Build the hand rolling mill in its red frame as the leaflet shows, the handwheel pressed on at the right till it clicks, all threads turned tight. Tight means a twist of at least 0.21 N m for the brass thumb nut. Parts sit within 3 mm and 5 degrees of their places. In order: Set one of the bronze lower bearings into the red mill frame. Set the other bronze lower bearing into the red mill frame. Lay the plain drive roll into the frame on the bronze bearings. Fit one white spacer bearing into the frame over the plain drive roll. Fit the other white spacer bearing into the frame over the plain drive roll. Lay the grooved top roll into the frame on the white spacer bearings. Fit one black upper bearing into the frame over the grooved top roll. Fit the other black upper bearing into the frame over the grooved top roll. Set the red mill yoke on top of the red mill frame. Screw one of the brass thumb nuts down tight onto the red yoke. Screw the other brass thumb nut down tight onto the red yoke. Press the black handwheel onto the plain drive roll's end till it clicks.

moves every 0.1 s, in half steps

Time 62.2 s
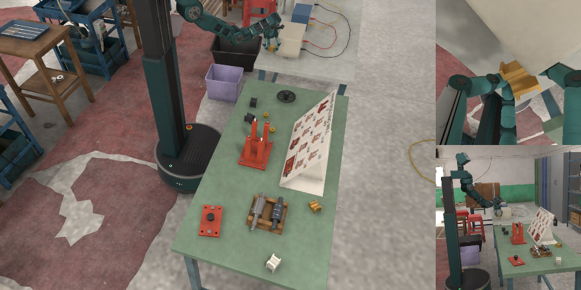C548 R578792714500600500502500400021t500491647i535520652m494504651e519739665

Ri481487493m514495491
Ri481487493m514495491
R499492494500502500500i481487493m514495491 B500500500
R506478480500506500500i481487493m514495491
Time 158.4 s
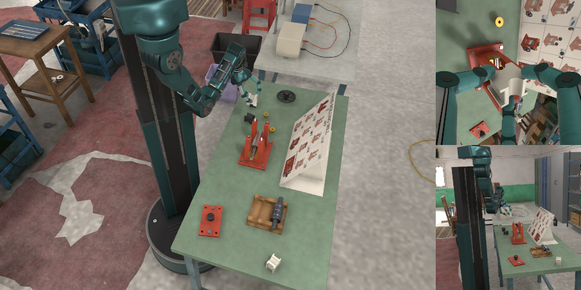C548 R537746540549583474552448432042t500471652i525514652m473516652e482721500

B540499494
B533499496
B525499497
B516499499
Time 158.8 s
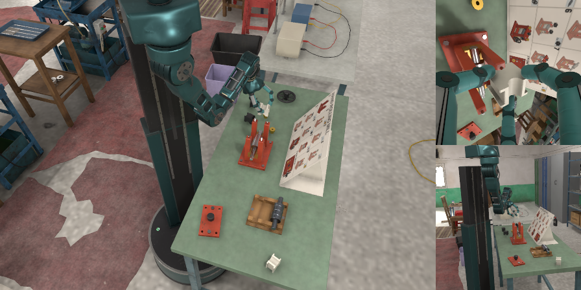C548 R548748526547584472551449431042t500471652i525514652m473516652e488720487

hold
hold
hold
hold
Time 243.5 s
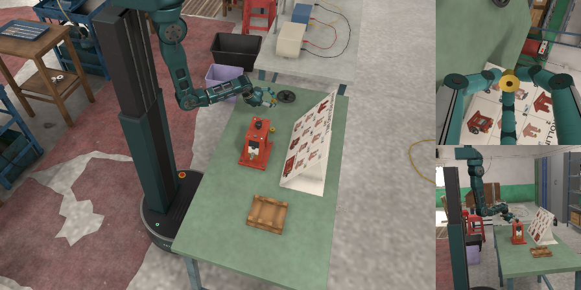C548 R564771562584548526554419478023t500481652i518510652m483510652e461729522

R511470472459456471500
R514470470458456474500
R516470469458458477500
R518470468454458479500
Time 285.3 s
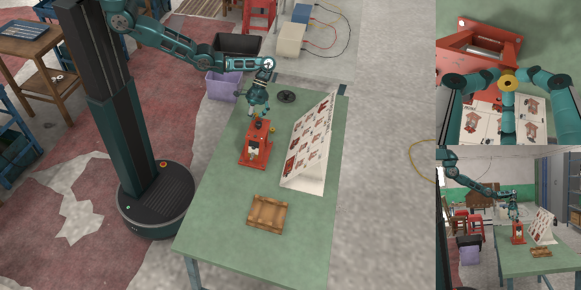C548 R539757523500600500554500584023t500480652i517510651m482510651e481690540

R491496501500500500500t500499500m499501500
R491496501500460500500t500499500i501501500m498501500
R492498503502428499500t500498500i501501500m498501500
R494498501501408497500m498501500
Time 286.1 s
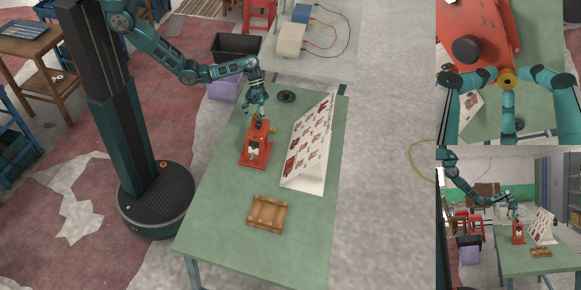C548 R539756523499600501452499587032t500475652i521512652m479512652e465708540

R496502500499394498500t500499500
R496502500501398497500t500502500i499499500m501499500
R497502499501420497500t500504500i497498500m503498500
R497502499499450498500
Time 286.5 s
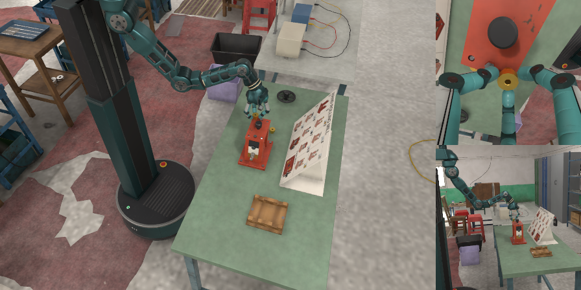C548 R539756523500600500410500544030t500477652i520512652m480512652e457714537

R496502500500494500500t500504500i497498500m503498500
R496502500501536502500t500499500i497498500m503498500
R497502502501572502500t500503499i497498499m503498499
R497502502500596500500t500510496i490494495m510494495
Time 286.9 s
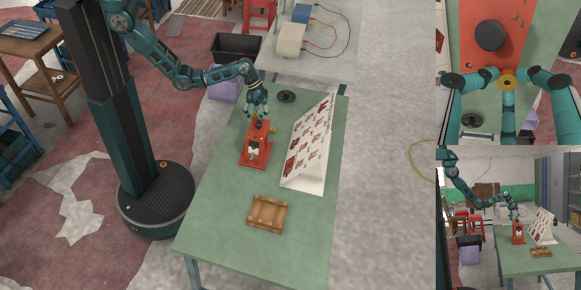C548 R539757523499600501426499567025t500478653i517510652m482510652e459713538

R497500502497606499500t500516493i484491491m517490490
R497500502498606501500t500518491i481489488m519489488
R496500500500606500500i482490490m519489489
R496498500500606500500t500516492
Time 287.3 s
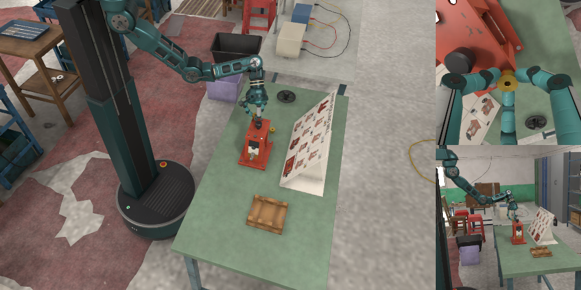C548 R539757523500600501495499600022t500480652i516509651m483510651e468705541

R496496500498600501500i483490490
R493496500498594501500t500514493i484491491m517490491
R493496500498578501500t500507497i493496496m508495496
R490496499501556502500t500499500i500500501m500500501
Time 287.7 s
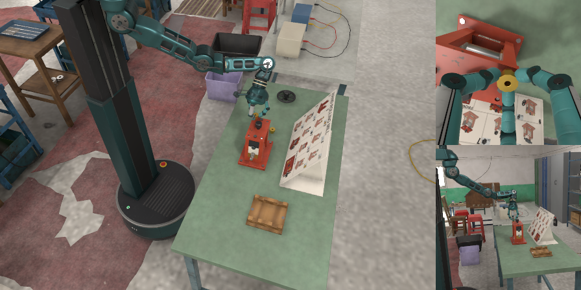C548 R539757523500600500551500586023t500480652i516509651m483510651e480691540

R490494499500518500500t500499500i501500500m499501500
R491494501500476500500t500498500i501501500m498501500
R491496501502438499500t500498500i501501499m498501499
R494498501501414497500
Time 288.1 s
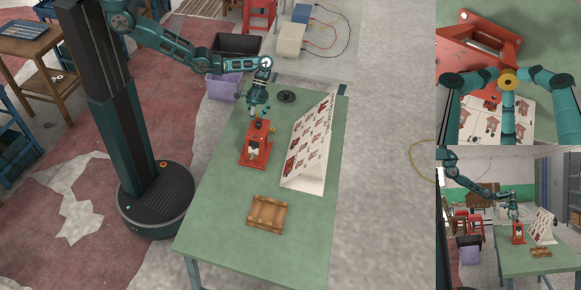C548 R539756523499600501534499594029t500477652i519511652m480511651e479694540

R494500501499400498500
R494500501499394498500
R496500500500394500500t500499500i502501501m499501501
R496500500500394500500
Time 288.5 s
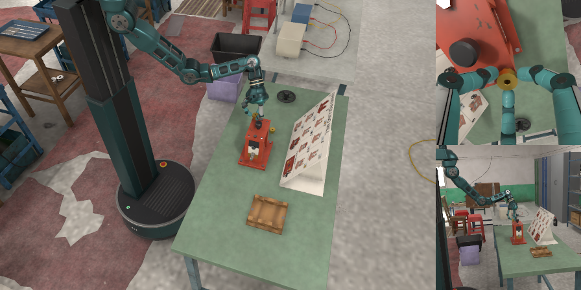C548 R539756523499600501467499594030t500476652i519511651m480512651e466707540

R496500500499394498500t500499500i502501501
R494502499501394497500m499501501
R496502498501412497500t500504500i496498500m503498500
R497502499502438499500
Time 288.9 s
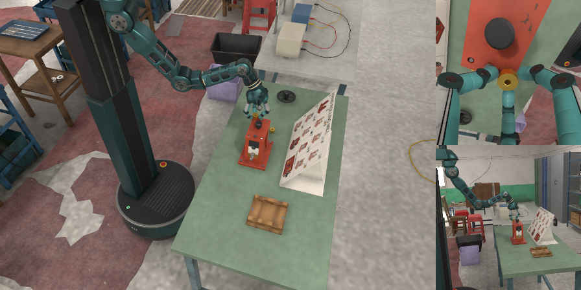C548 R539756523500600500412500548031t500476652i520512652m479512652e457714537

R497504502500464500500t500504500m504498500
R497504502500484500500t500501500i499500500m501500500
Rt500506497i491495496m508495496
Rt500513494i484490491m516491491
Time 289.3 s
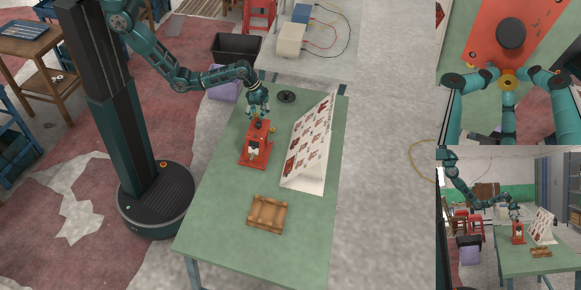C548 R539757523500600500405500532025t500479652i517510652m482510652e456715536

Rt500517492i479488487m521488488
Rm519489489
R497498502500506500500
R497500502500524500500i481489489
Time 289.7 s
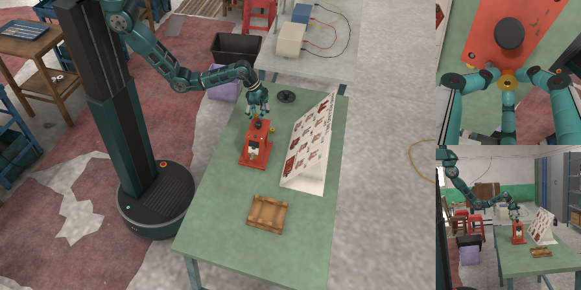C548 R539757523500600500407500536023t500479652i516509651m483510651e456715536

R497500502500548500500
R497500502500576500500
R497500502498596501500
R497500502498604501500
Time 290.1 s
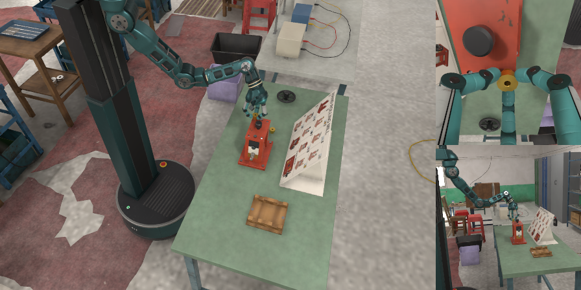C548 R539757523500600501442499581023t500479652i516509651m483510651e461712539

R497500502498606501500
R497500502500606500500
R496498500500604500500
R496498500498600501500
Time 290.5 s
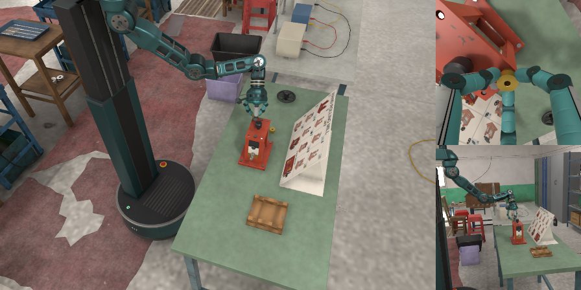C548 R539757523500600501515499599023t500479652i516509651m483510651e472702541

R494498501499594503500t500514493i484490491m516490491
R493496500500576500500t500506498i493496497m507496497
R490496499500554500500t500499500i501500500m499500500
R490496499500514500500
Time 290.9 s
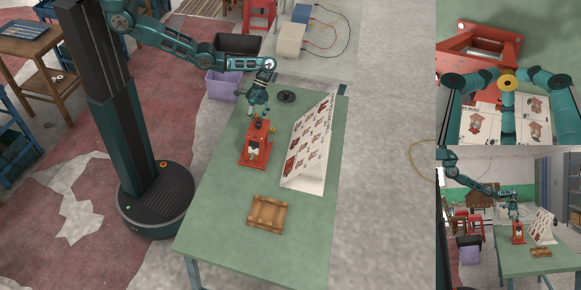C548 R539757523500600500559500581025t500478652i517510652m482510652e482688539

R491496501500472500500t500498500i501501500m499501500
R494496501502436499500t500498500m499501500
R494498501502412499500
R494498501499400498500
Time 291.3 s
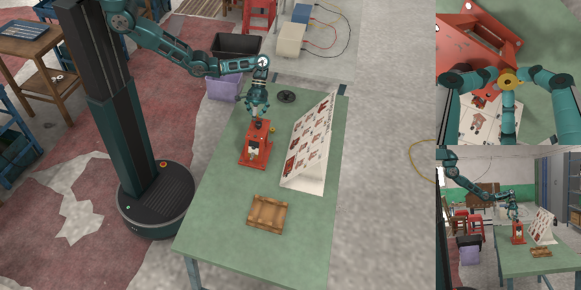C548 R539757523499600501514499599029t500476652i519511652m480511652e475698541

R494500501499396498500
R494500499499394498500
R494502499500394500500i502501500m499501500
R496502500500394500500t500499500i503502500
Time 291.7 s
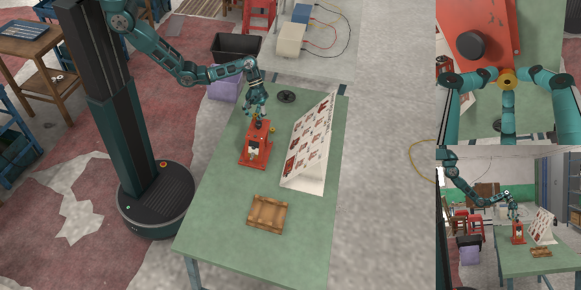C548 R539756523499600500440499580030t500476652i519511652m480512652e463710540

R496502500501394497500t500500501i500500501m500500501
R497502499501414497500t500504501i497498501m503498501
R497502499499440498500t500505500
R496502500500466500500t500506500i496498500m504497500
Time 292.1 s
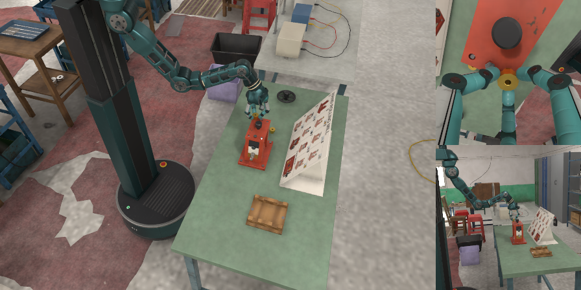C548 R539757523500600500408500538027t500478653i518511653m481511653e457715536

Rt500506497i493496496m507496496
Rt500512495i485491492m515491492
R497502502500500500500t500515492i481489489m519489489
Rt500517491i479488487m521488487
Rt500525486i470483478m530483478
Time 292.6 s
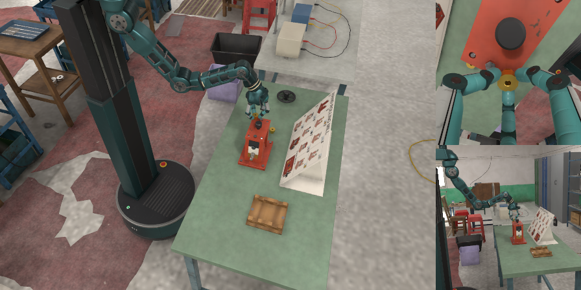C548 R539757523500600500406500533022t500480652i516509652m483510652e456715536

Rt500527485i468482476m532481476
R497498502500514500500t500527484
R497498502500538500500
R495500503500566500500i468482476
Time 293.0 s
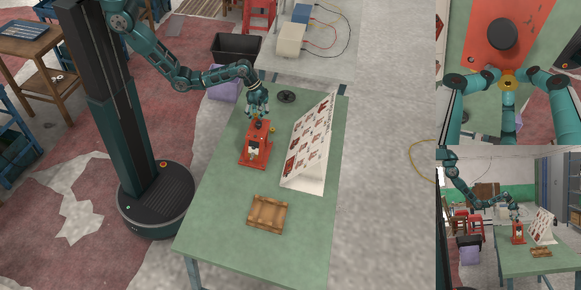C548 R539757523500600500413499550021t500481652i516509652m483510651e457714537

R495500503500590500500
R495500503500602500500
R497498502498606501500
R497498502498606501500
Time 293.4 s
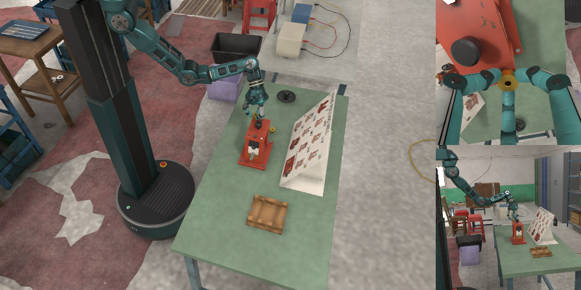C548 R539757523500600501470499595021t500481652i516509652m483510651e464709540

R495498503498606501500
R494498501500604500500
R494498501501600502500
R491496501499586503500
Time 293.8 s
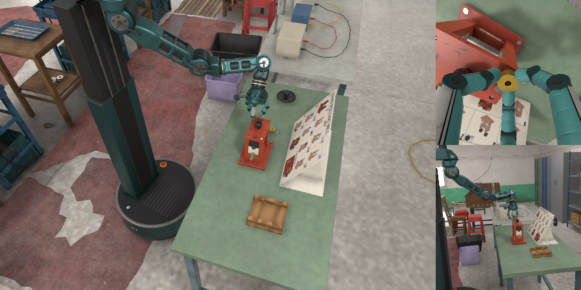C548 R539757523500600501541500591022t500481652i515509651m482510652e477696540

R491496501498566501500
R492496498500544500500
R490496499501522502500
hold
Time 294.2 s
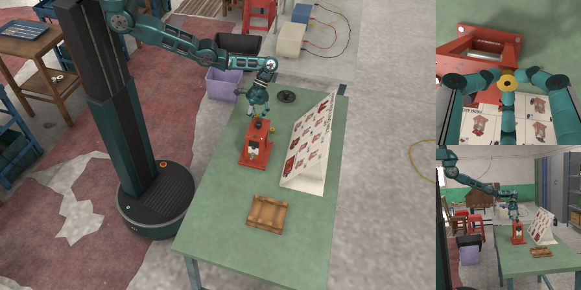C548 R539757523498600500563501578021t500480652i515509651m483510652e484684539

hold
hold
Rt500516493i481489489m519489489
Rt500502499i498499499m502499499
Rt500499500i501500500m499500500
